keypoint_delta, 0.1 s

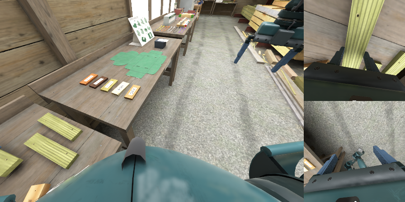R 392 186 364, -1 100 1, 84 1 -54, 110. L -665 443 115, 0 100 1, 29 -1 96, 58. Base. Camera 503, 0 73 68, 100 0 0

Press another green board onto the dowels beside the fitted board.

R500500500 L551490511498501486504500516 B500500500
